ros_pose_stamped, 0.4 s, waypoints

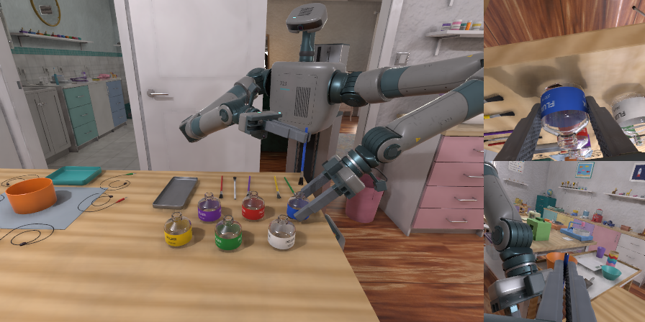R 572 281 998, 10 99 -8, 99 -9 6, 5. L 585 294 805, 45 -55 -71, 77 64 0, 59. Camera 1106 540 1168, -70 -60 -38, -65 76 1
right_pose: {position: {x: 0.5723, y: 0.2813, z: 0.9984}, orientation: {x: -0.528, y: -0.510, z: -0.517, w: 0.441}}
right_gripper: {position: 0.0048}
left_pose: {position: {x: 0.5846, y: 0.2936, z: 0.8055}, orientation: {x: 0.390, y: 0.837, z: -0.164, w: 0.347}}
left_gripper: {position: 0.0594}

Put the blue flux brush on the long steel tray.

right_pose: {position: {x: 0.6229, y: 0.2100, z: 0.9921}, orientation: {x: -0.704, y: -0.491, z: -0.387, w: 0.337}}
right_gripper: {position: 0.0043}
left_pose: {position: {x: 0.5845, y: 0.2935, z: 0.8053}, orientation: {x: 0.389, y: 0.837, z: -0.164, w: 0.346}}
left_gripper: {position: 0.0536}
